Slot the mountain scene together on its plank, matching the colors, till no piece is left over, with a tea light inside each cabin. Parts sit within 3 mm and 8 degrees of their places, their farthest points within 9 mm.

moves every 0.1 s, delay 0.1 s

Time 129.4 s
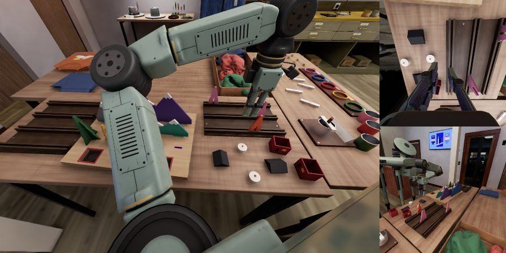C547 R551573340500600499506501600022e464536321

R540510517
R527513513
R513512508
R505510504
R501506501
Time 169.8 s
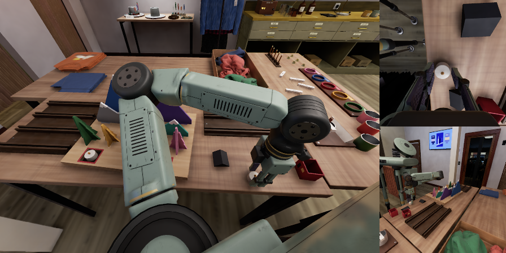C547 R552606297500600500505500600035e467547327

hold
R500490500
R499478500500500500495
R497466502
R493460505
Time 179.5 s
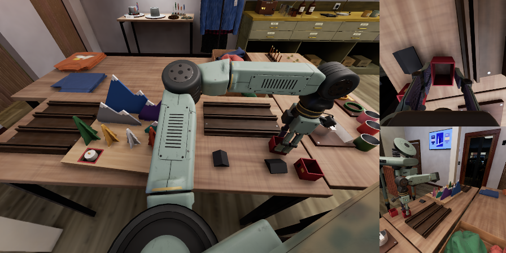C547 R585603327500600500526500596047e495547331

R500489500
R499476500
R496465498
R490459497
R476462493500499500500
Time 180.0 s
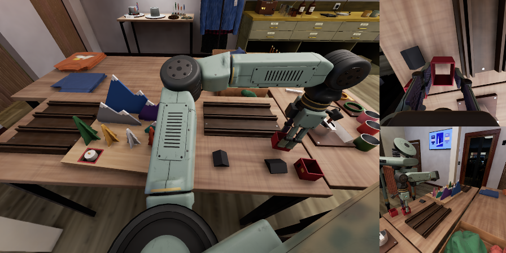C547 R584591326500600500527500596046e493541329

R462470489
R453477487500499501500
R449481487
R448486488499499501500
R447489488499498501500
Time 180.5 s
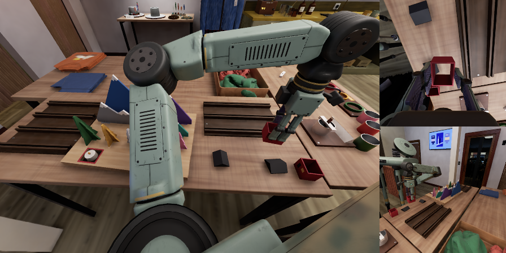C547 R564578321501600501525499597046e476536324

R446491488
R445492489499499501500
R444494490499499501500e452514482
R445495491499498501500e455517480
R445496492e455516475
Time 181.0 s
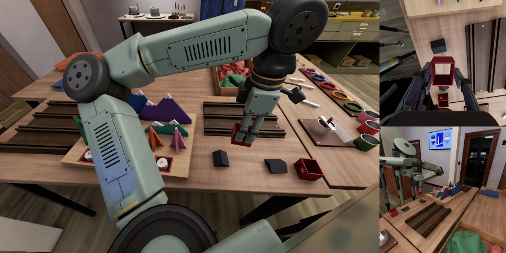C547 R532572315501600500522499597046e444541313

R445497493500499501500e452507462
R445497494500499501500e452500451
R444497495499498501500e454495440
R444498496e459499438
R445499496e466500437
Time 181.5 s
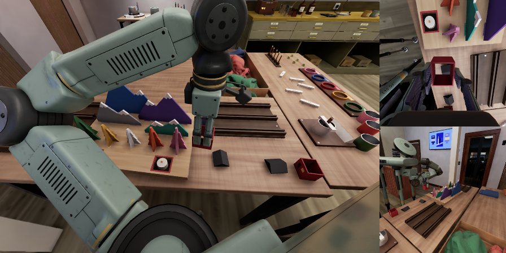C547 R506570311501600500520499598046e423543293

R444500497500499501500e472498431
R443499498500498501500e479497431
R445500499e486501439
R445501500500499501500e493498442
R444501502500498501500e497498446
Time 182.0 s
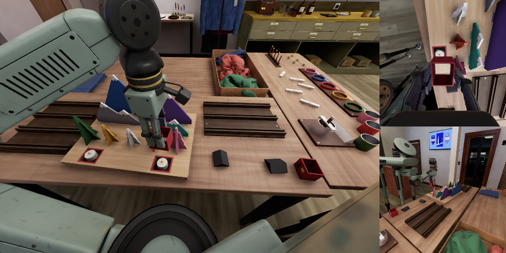C547 R476570310501600500518500598046e410543258

R444501502e501497453
R445503503500499501500e504496460
R444504504e504497467
R445506505500499500500e501504478
R444508506500498501500e503500481
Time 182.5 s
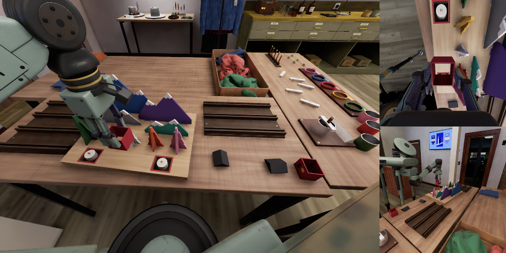C547 R443571311501600500516500599046e410543232

R445513507501498501500e502502487
R449516508
R452526508500499501500e494516498
R461533507500499501500e499505495
R474534505e500503494
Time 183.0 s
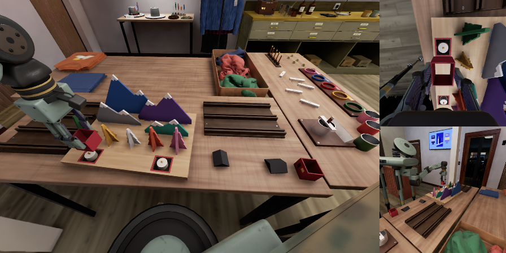C547 R416581314501600499513500599046e410546228

R487529503e498508496
R496522502
R499514501
R500506501
hold
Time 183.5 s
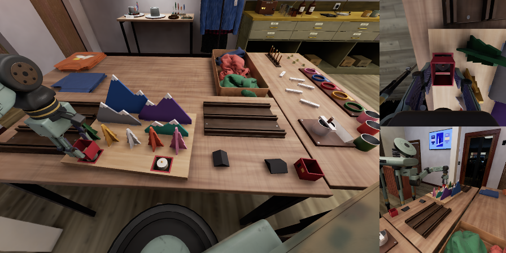C547 R410593315500600500513500599046e409550227

hold
hold
R500500500
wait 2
R500501500500499500500
R500503500
R499505500
R499505500
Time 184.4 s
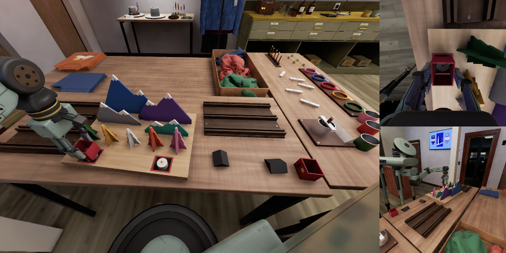C547 R410594315500600500512500599046e408550227

R500505500
R500505500
R500506500
R500506500
R500506500
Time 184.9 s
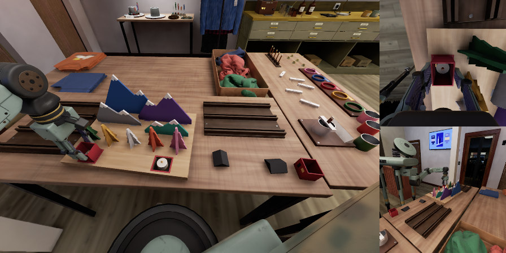C547 R410597315500600500512500599046e408552226

R500506500
R500505500
R500504500
R500503500
hold
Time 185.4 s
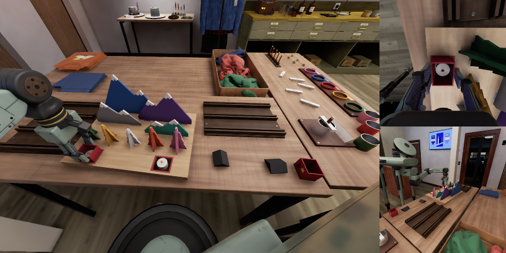C547 R410600315500600500512500599046e408553226

hold
R500501500
R500500500500500500515
hold
hold
hold
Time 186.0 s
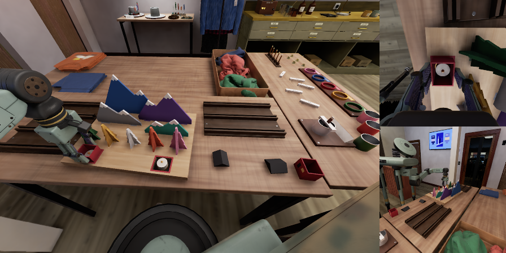C547 R410600315500600500512500599054e408553226

hold
hold
R500498500
R501489500
R502477500
R507464501
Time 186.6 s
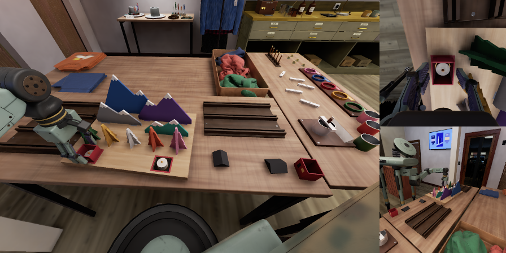C547 R410598315500600500512500599061e408552226

R514456502
R527458504
R538467506500500500508
R546476506
R550484507e501492519
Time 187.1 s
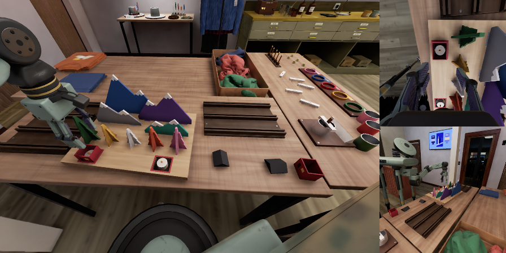C547 R421578317500600500512500599063e411541231

R552490506e499496522
R553494506e502490521
R555496505e507483520
R555498504e504491526
R554499503e501498532
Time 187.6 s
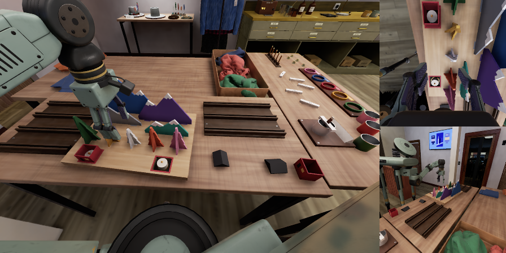C547 R449572320499600500512500599069e413534241

R555499503e501500538
R555500501e505498540
R555500501e507499543
R555501500e510499546
R556501500500501499500e514501551
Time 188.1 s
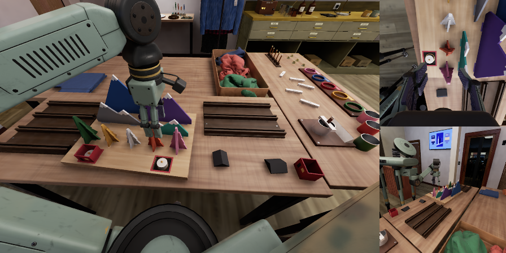C547 R482571321499600500512500599069e417532266

R554502499e517503552
R554502498e522502551
R554503497e527503551
R554503496e532505552
R553504496e535504548
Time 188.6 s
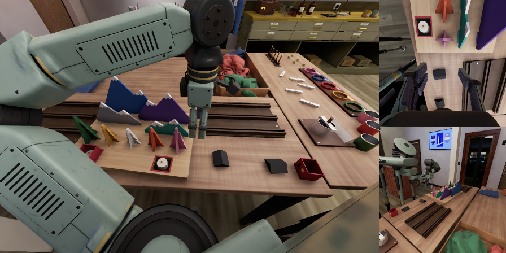C547 R509572320499600500513500599069e427532289

R553505495e540505546
R554505493e545508545
R553505493e547506539
R553507492e550506535
R552508492e550506529
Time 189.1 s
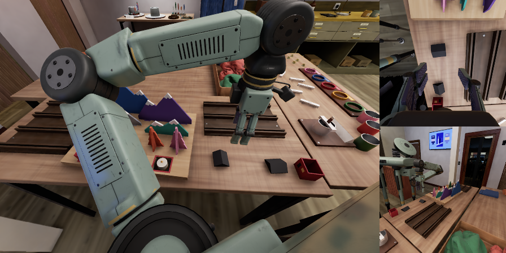C547 R540575317499600500513500599069e456535317

R554509491e552504523
R552509491e553509521
R552511489e553509517
R550513489e549503509
R551515488
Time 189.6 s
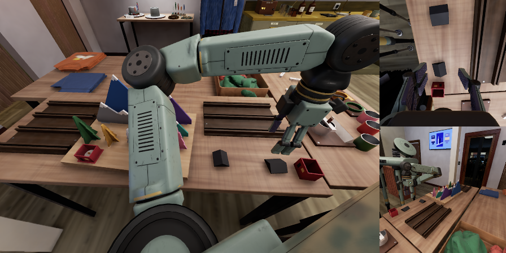C547 R566579312499600500513501599069e479538326

R551517488
R547519489e545508502
R544522489e545521505
R533521492500501499500e534522504
R523519494e522514501
